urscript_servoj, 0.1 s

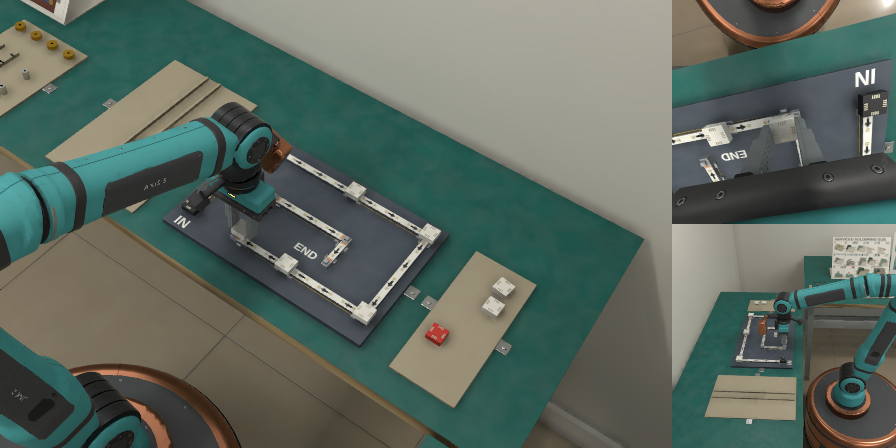R joints 21 -20 129 0 71 -7, 410 -134 52, 0 -1 -100, 23 97 -1, 29. Camera -392 -541 1179, 60 18 -78, 36 -93 7
servoj([0.3616, -0.3516, 2.2472, -0.0081, 1.2418, -0.1257])
rq_move(187)

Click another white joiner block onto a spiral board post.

servoj([0.3224, -0.3538, 2.2599, 0.0026, 1.2314, -0.0879])
rq_move(255)
